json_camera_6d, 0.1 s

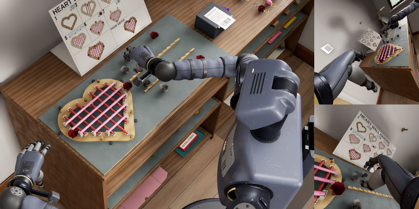R -98 -160 1935, -31 20 93, -51 -86 1, 40, tips 15 19 125, 23 74 126, 7 74 125, -10 40 66, -22 39 60. L -345 185 1508, 3 18 98, -10 98 -18, 96, tips 15 12 123, 21 -106 124, 4 -106 125, -13 -107 122, -28 -104 102. Camera 1621, 5 -56 -83
{"right": {"position": [-0.098, -0.160, 1.935], "rotation": [-0.799, 0.471, -0.373, -0.512, -0.859, 0.012], "gripper": 0.040, "thumb": [0.015, 0.019, 0.125], "index": [0.023, 0.074, 0.126], "middle": [0.007, 0.074, 0.125], "ring": [-0.010, 0.040, 0.066], "little": [-0.022, 0.039, 0.060]}, "left": {"position": [-0.345, 0.185, 1.508], "rotation": [0.994, 0.095, -0.050, -0.103, 0.979, -0.176], "gripper": 0.096, "thumb": [0.015, 0.012, 0.123], "index": [0.021, -0.106, 0.124], "middle": [0.004, -0.106, 0.125], "ring": [-0.013, -0.107, 0.122], "little": [-0.028, -0.104, 0.102]}}

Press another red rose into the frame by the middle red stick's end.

{"right": {"position": [-0.070, -0.198, 1.962], "rotation": [-0.794, 0.480, -0.372, -0.517, -0.856, -0.002], "gripper": 0.040, "thumb": [0.015, 0.020, 0.125], "index": [0.023, 0.074, 0.126], "middle": [0.007, 0.074, 0.126], "ring": [-0.010, 0.041, 0.065], "little": [-0.021, 0.039, 0.060]}, "left": {"position": [-0.345, 0.186, 1.508], "rotation": [0.994, 0.096, -0.050, -0.103, 0.979, -0.176], "gripper": 0.096, "thumb": [0.015, 0.012, 0.123], "index": [0.021, -0.106, 0.124], "middle": [0.004, -0.106, 0.125], "ring": [-0.013, -0.107, 0.122], "little": [-0.028, -0.104, 0.102]}}
